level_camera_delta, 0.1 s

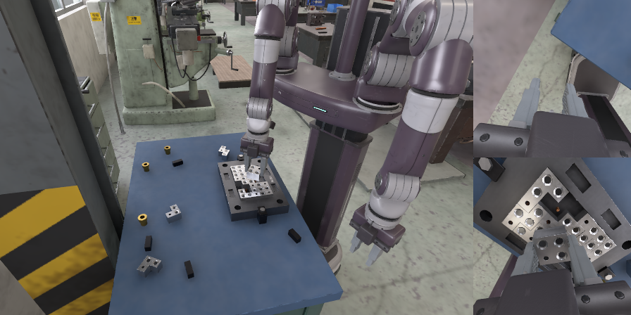R 71 547 709, 0 100 0, -92 0 38, 43. L 320 562 398, 0 100 0, -57 0 82, 34. Base. Camera 649, 1 58 82, 100 -2 0

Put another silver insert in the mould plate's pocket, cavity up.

R500499499500500500490 L500500500500500500500 B501515459
